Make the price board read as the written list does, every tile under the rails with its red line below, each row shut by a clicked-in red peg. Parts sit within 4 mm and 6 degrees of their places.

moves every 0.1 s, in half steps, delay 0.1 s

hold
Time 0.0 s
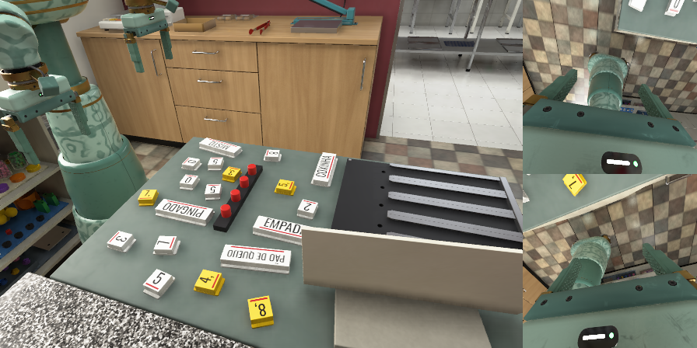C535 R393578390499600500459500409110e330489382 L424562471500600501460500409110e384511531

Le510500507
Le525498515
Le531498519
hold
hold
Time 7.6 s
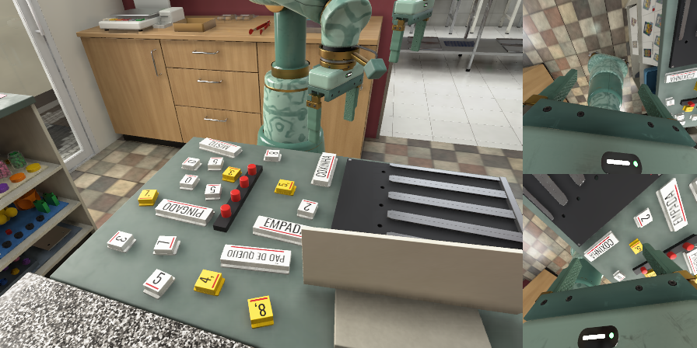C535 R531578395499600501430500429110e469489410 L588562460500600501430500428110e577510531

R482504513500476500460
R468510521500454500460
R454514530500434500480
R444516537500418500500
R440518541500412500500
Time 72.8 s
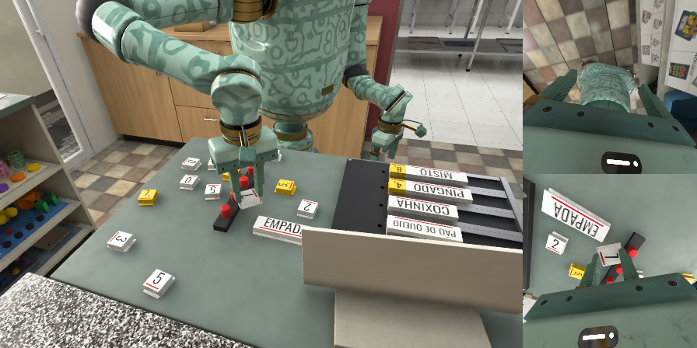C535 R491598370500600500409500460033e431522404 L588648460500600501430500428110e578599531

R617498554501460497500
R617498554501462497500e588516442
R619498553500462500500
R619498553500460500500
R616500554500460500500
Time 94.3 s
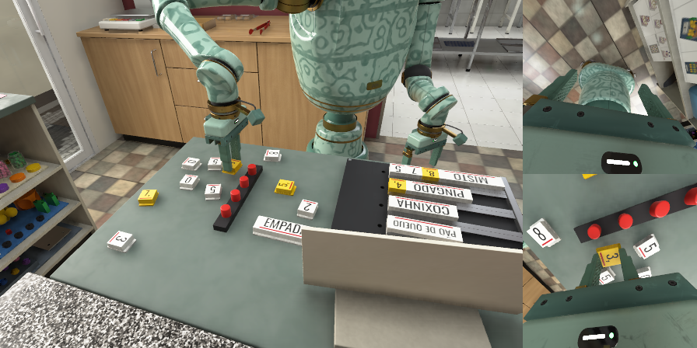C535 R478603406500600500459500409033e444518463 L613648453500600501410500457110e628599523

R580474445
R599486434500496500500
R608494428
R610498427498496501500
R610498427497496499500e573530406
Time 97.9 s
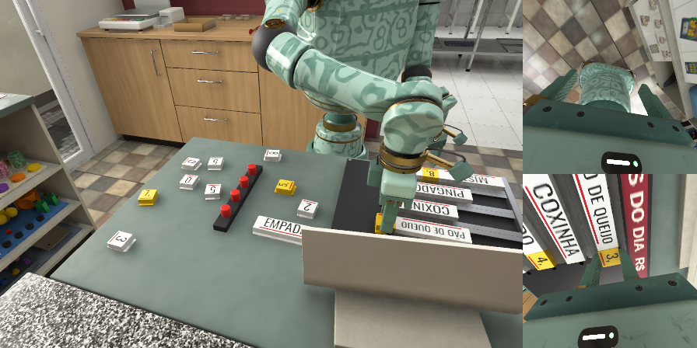C535 R553607357500600500468500405033e506539410 L613648453500600501410500457110e628599523

R514500496
R504500500500500500517
hold
hold
hold
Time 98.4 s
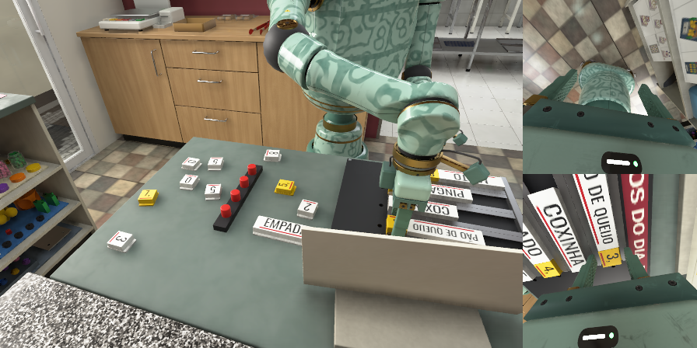C535 R556608356500600500468500405050e510539410 L613648453500600501410500457110e628599523

hold
R500498500
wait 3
R498480501
R496460502
R485454507
R466460513500498500500e453474504
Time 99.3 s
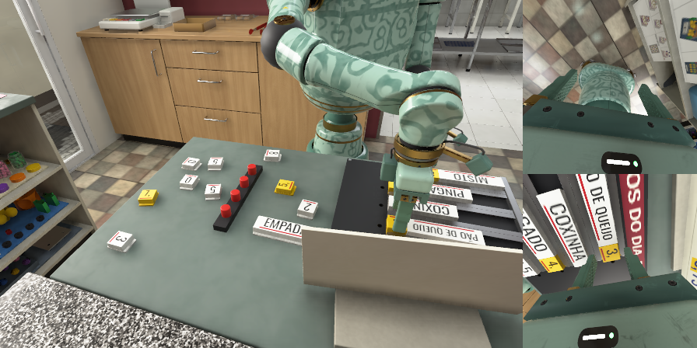C535 R556602356500600500468500405050e509538410 L613648453500600501410500457110e628599523

R437476525500494500500e424480513
R412490534500490500500e404488525
R392500543502488499500
R382502546502488499500
R379502547502488499500
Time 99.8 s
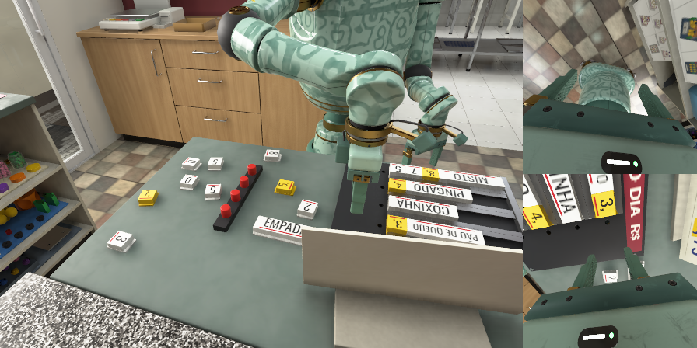C535 R535598364500600499475499403050e488533414 L613648453500600501410500457110e628599523

R377500548502486499500
R377500548501486502500
R379500547501488502500
R377502548503488501500
R377500548502486499500
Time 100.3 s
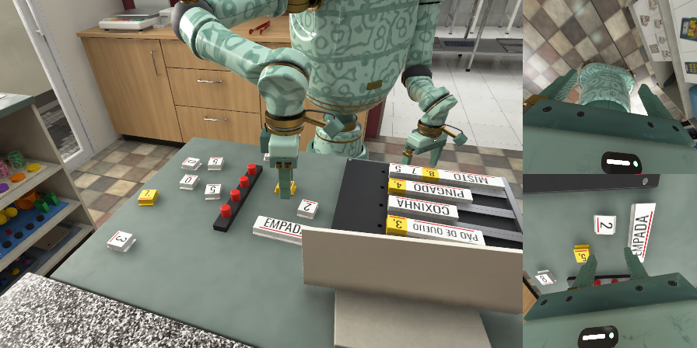C535 R504598376500600499486499401050e463530431 L613648453500600501410500457110e628599523

R379500547500486500500
R382500546500488500500
R394504542501490502500
R410506535501490502500
R435508526
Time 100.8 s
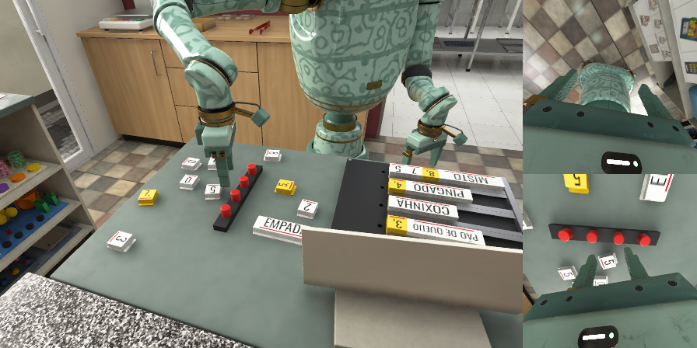C535 R474599388500600500498500400050e449522451 L613648453500600501410500457110e628599523

R461506516502496499500
R482504508
hold
R500500500
hold
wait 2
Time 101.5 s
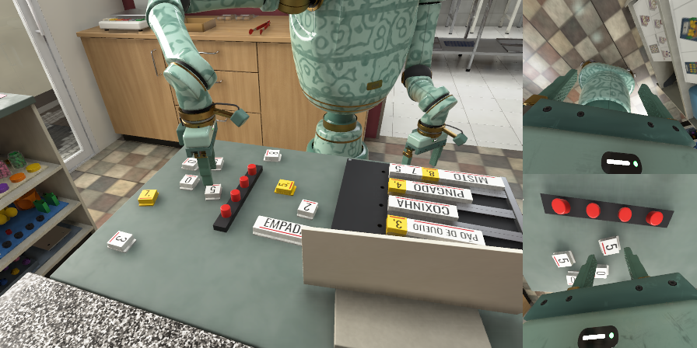C535 R466600391501600500500500400050e447520455 L613648453500600501410500457110e628599523

R503498501
hold
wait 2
R501514502498500501500
R501530502
R500540500
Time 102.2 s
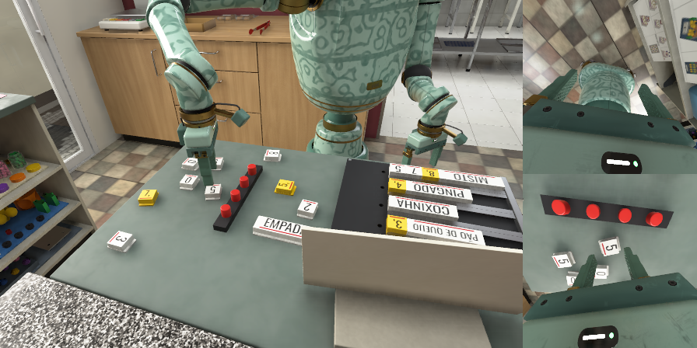C535 R467601391500600500500500400050e447520455 L613648453500600501410500457110e628599523

R500542500
R500532500
R500518500500502500460
R501508502500502500460
R501504502500500500465
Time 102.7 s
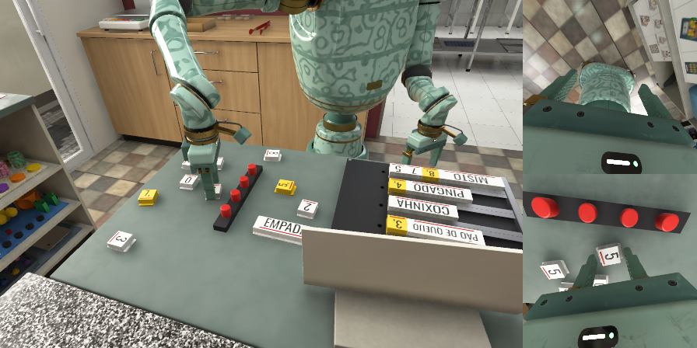C535 R466610391500600500500500400035e448522452 L613648453500600501410500457110e628599523

hold
hold
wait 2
R501484502
R503464501
R512452497500502500500
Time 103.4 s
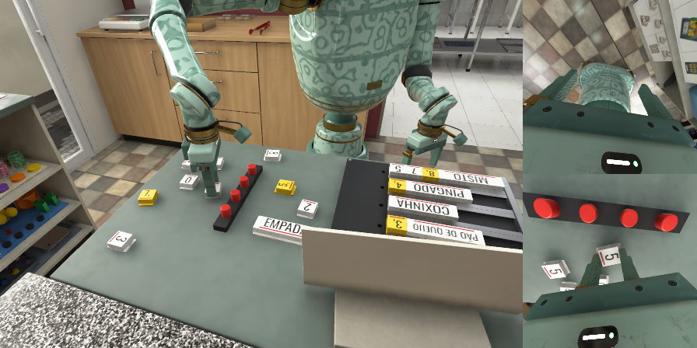C535 R467608391500600500500500400033e448522453 L613648453500600501410500457110e628599523

R526452490
R552460480500506500500
R575470472500510500500
R593484463500512500500
R604494458500512500500
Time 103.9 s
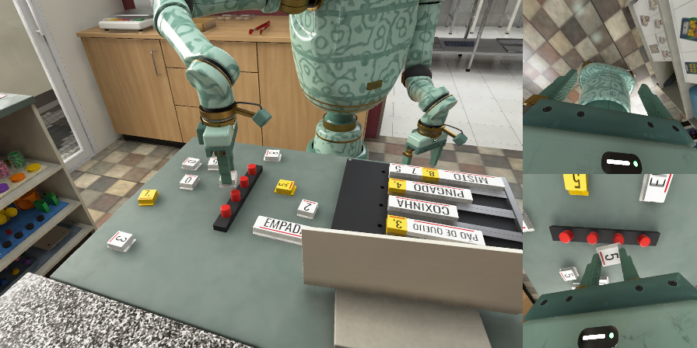C535 R479598386500600500494500400033e449522450 L613648453500600501410500457110e628599523

R611498455500512500500
R612500457500514500500e557524427
R611500459498514501500
R610496458497514499500
R609498458499512498500
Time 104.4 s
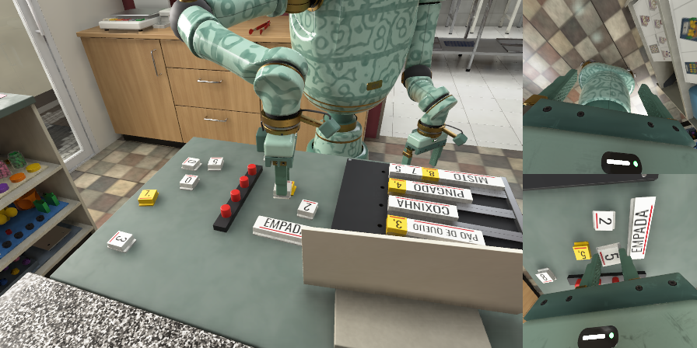C535 R508598374499600500482500402033e462529432 L613648453500600501410500457110e628599523

R610500458500512500500
R610500458498512501500
R607500459497512499500
R594504465499512498500
R577508471499510498500
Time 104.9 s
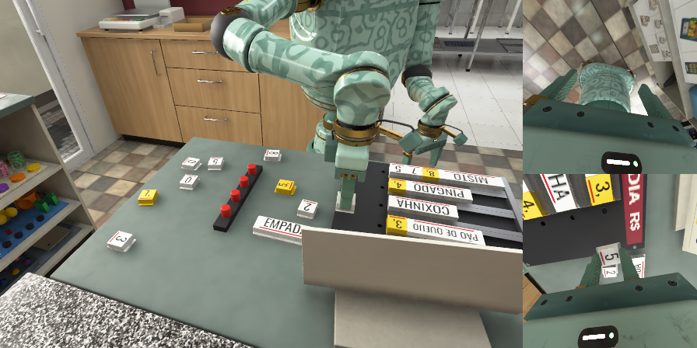C535 R537599363500600500471500404033e485534416 L613648453500600501410500457110e628599523

R552512480497506499500
R530512488498504501500
R511508495
hold
hold
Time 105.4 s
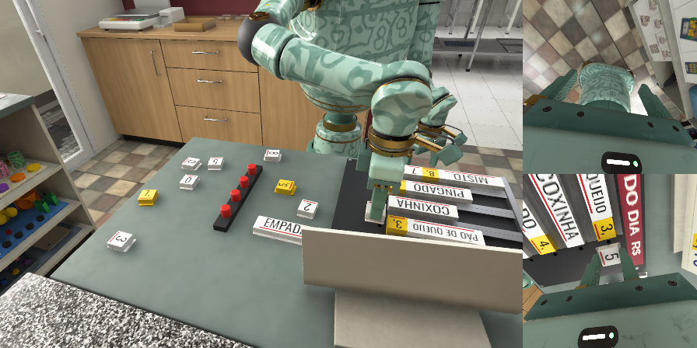C535 R547601359499600500466499406033e498536412 L613648453500600501410500457110e628599523

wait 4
R497500499
hold
hold
R501498502
hold
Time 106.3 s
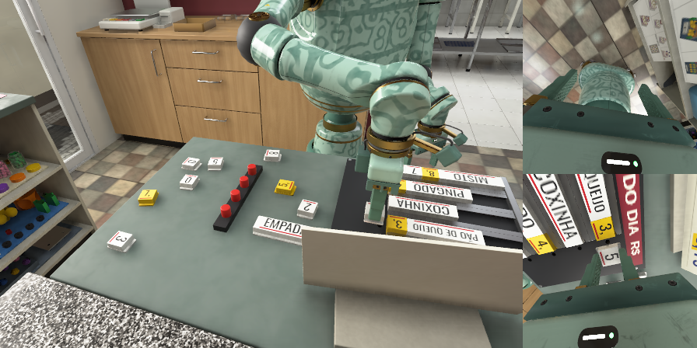C535 R546601359499600500467499406033e498536412 L613648453500600501410500457110e628599523

R503506501499500498500
R506516499
R506524499
R506524499
R503520501500498500500
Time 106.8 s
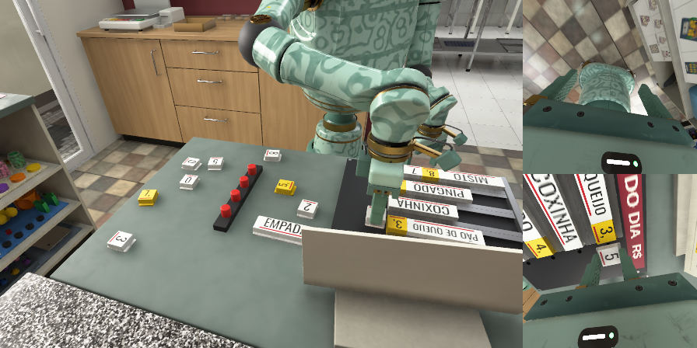C535 R547604359500600499467500406033e499537412 L613648453500600501410500457110e628599523

R503512501
R506504499
R515500495
R529500491
R539500489
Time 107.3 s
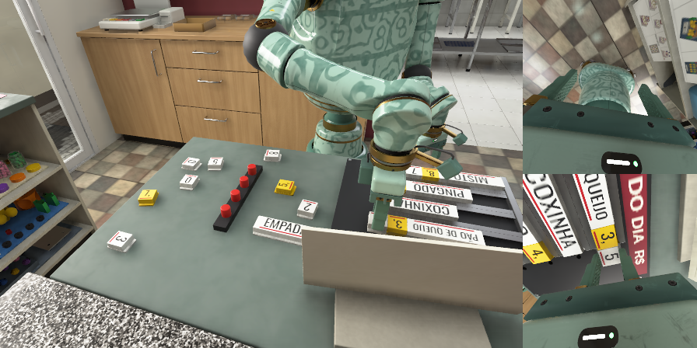C535 R549607358500600500467500405033e501539411 L613648453500600501410500457110e628599523

R535500490
R527500492
R515500495
R506498499499500498517
hold
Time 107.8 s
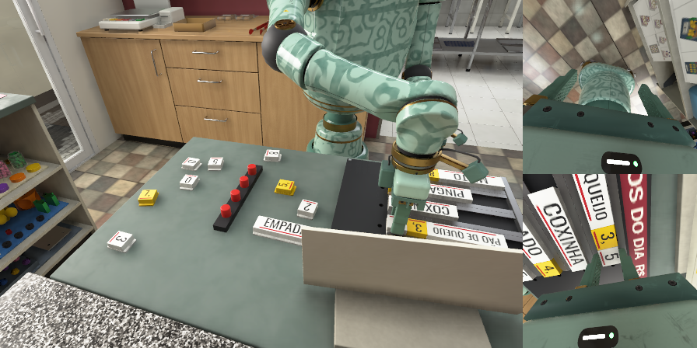C535 R556607356500600500467500405033e510540410 L613648453500600501410500457110e628599523

hold
hold
hold
hold
R498480501
R496462502
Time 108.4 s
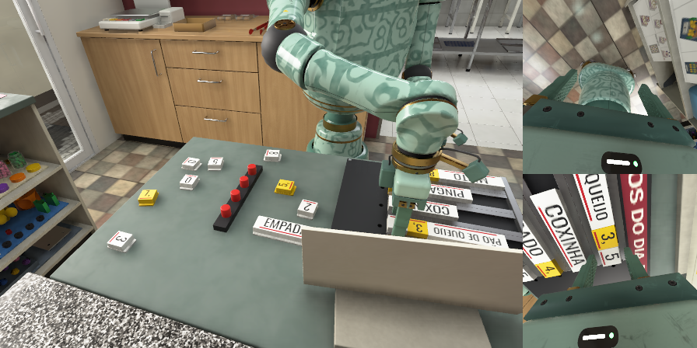C535 R556607356501600500467500405050e509540410 L613648453500600501410500457110e628599523

R487456506
R473462513
R445476523e433482511
R421492534e413486521
R401500544501498502500e400488531
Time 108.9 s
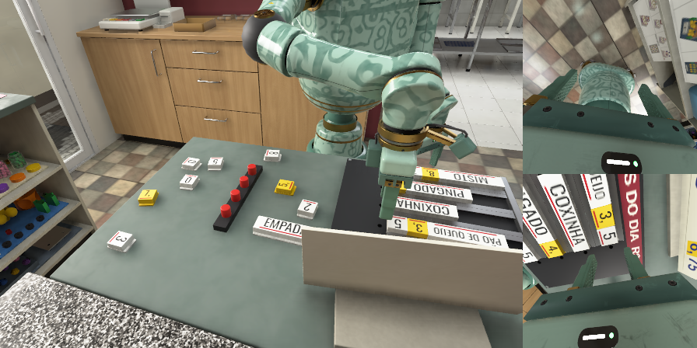C535 R548598359501600499467499405050e500535411 L613648453500600501410500457110e628599523

R390502549
R388502548502498499500
R386500549502498499500
R387500550
R387502550503498501500
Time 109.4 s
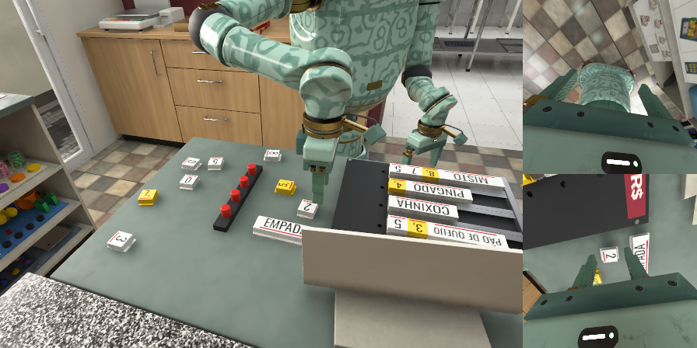C535 R520598371501600499469499405050e473532423 L613648453500600501410500457110e628599523

R386502549503496501500
R386502549
R386500549500498500500
R387500550500498500500
R387500550
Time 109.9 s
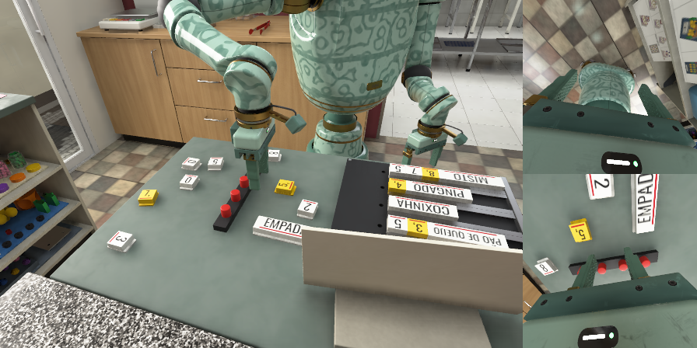C535 R490599384501600499471499404050e454526442 L613648453500600501410500457110e628599523

R390500549503498501500
R389500547
R391502546500498500500e475480565
R404502540500498500500e481486555
R419506535500498500500
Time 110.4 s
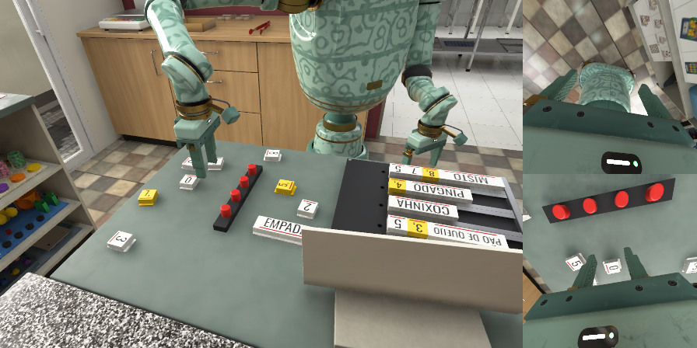C535 R462599396501600499473500404050e445518461 L613648453500600501410500457110e628599523

R446510525
R467508515
R485504507
R495500503
hold
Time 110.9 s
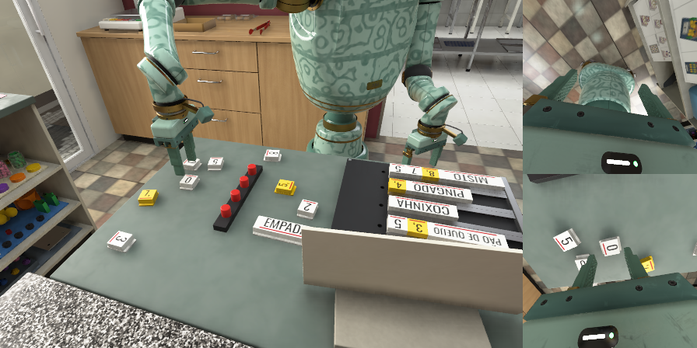C535 R451601401501600500474500404050e443516467 L613648453500600501410500457110e629599523

hold
hold
hold
R503498501
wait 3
R499514498
R499530498501500502500
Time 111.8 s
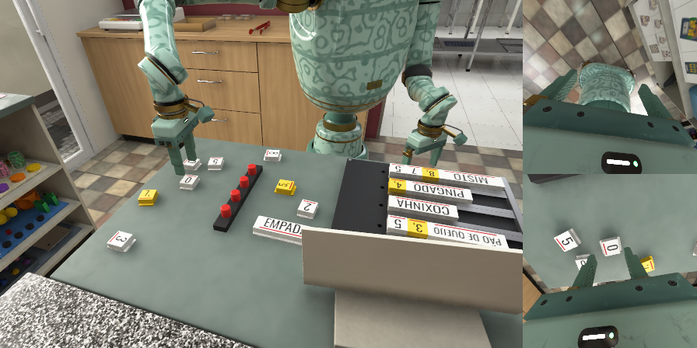C535 R451600401501600500474500404050e443516467 L613648453500600501410500457110e629599523

R499540498
R500540500
R498530501
R500516500500498500460
R500508500500500500460
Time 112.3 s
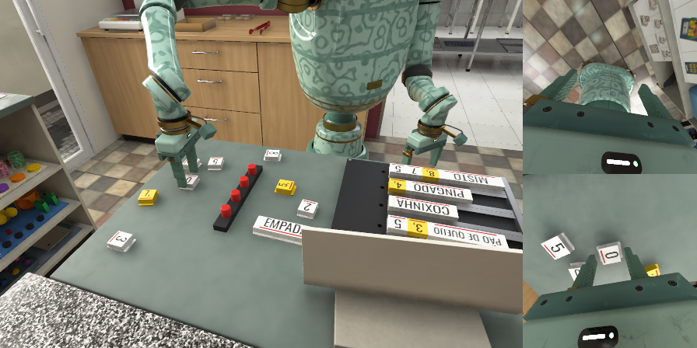C535 R451609401500600500474500404050e444518463 L613648453500600501410500457110e629599523

R501504502500500500462
hold
hold
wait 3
R498484501
R502464499
